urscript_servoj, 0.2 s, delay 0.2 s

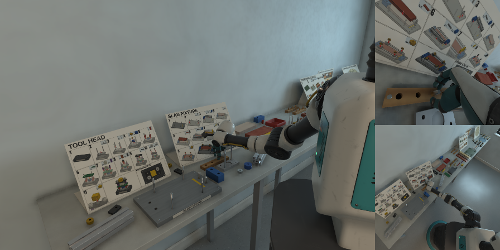R joints 24 38 51 8 -54 48, 453 -661 42, -1 0 -100, 49 -87 0, 27, tips 15 26 124, 24 68 125, 6 68 126, -10 40 66, -21 39 59. Torso joints 462. Base. Camera 149 485 664, 36 -87 -35, -93 -37 -4
servoj([0.4140, 0.6714, 0.8893, 0.1374, -0.9498, 0.8374])
rq_move(183)
set_thumb([0.015, 0.026, 0.124])
set_index([0.024, 0.068, 0.125])
set_middle([0.006, 0.068, 0.126])
set_ring([-0.010, 0.040, 0.066])
set_little([-0.021, 0.039, 0.059])
set_torso([0.462])
set_base([0.000, 0.000, 0.0000])

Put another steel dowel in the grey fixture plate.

servoj([0.4162, 0.6676, 0.8773, 0.1292, -0.9378, 0.8388])
set_thumb([0.015, 0.025, 0.124])
set_middle([0.007, 0.068, 0.126])
